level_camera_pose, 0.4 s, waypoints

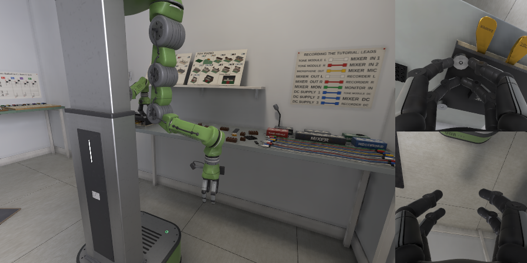R 64 447 685, 0 100 0, 23 0 97, 60, tips 18 -38 147, 18 38 147, -18 38 147, -18 -38 147. L -410 240 1456, 0 100 7, -99 0 13, 21, tips 19 18 146, 18 -19 147, -18 -7 143, -18 8 143. Base. Camera 1107, 1 24 97, 100 -2 0
R516612421500600500523500597060t500500500i500500500m500500500r500500500 L397560614500600507401500513021t500500500i500500500m500500500r500500500 B500500500

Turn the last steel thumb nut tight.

R516612421500600499523500597061 L401560612505600503451500587007t500498499i500505498m500495502r500504502
